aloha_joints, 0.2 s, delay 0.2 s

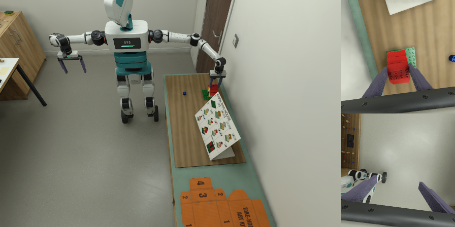R joints 68 88 -38 122 -74 115 -142, 302 -404 332, 0 0 -100, 0 -100 0, 128. L joints 46 86 -55 57 -87 81 -33, 333 712 133, 1 0 -100, -6 -100 0, 62. Torso joints 389. Base. Camera 1556 174 1336, -62 8 -78, 9 100 3
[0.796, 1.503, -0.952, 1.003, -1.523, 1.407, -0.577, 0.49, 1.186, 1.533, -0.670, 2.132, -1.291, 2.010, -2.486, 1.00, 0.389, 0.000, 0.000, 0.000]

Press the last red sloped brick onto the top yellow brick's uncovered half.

[0.774, 1.456, -0.969, 0.943, -1.522, 1.372, -0.603, 0.41, 1.196, 1.502, -0.663, 2.130, -1.293, 2.036, -2.461, 1.00, 0.387, 0.000, 0.000, 0.000]
